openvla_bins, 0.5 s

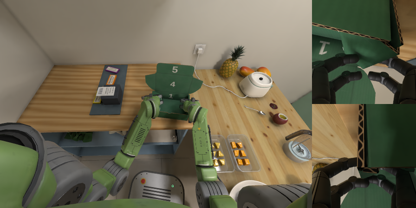R 208 -10 811, 7 -24 97, -100 -7 5, 5, tips 19 -12 131, 18 10 130, -18 10 131, -18 1 120. L -19 -35 803, 4 -23 97, -99 10 6, 24, tips 18 24 130, 18 -16 128, -18 -11 128, -18 16 128. Base. Head 8 56. Camera 722, 0 -56 -83

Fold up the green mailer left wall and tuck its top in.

128 128 128 128 128 128 0 128 128 128 128 128 128 128 128 128 128 128 128 129 128 131 130 128 155 17 128 128 128 128 128 128 128 128 128 128 128 128 128 128 128 128 128
